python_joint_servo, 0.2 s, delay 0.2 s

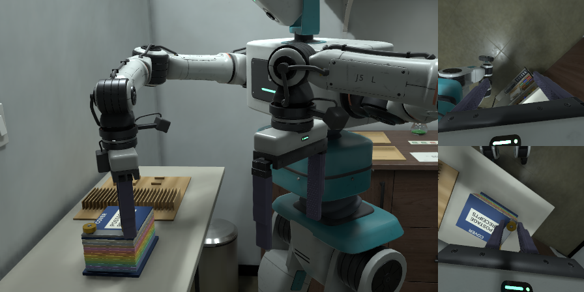R joints 98 0 -98 63 101 -87 -108, 516 30 102, 0 -1 -100, 18 98 -1, 35. L joints 119 74 -103 132 106 -96 -16, 321 290 164, 0 0 -100, 96 28 0, 122. Torso joints 374. Base. Camera 732 829 505, -45 -85 -29, -88 48 -3
right.servo_j([1.704, 0.006, -1.715, 1.100, 1.755, -1.512, -1.879])
right.gripper.move(0.035)
left.servo_j([2.080, 1.283, -1.800, 2.296, 1.849, -1.667, -0.277])
left.gripper.move(0.122)
torso.move(0.374)
base.move(0.000, 0.000, 0.000)

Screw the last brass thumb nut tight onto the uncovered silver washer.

right.servo_j([1.686, 0.013, -1.685, 1.112, 1.721, -1.523, -2.519])
right.gripper.move(0.020)
left.servo_j([2.079, 1.284, -1.800, 2.296, 1.848, -1.667, -0.278])
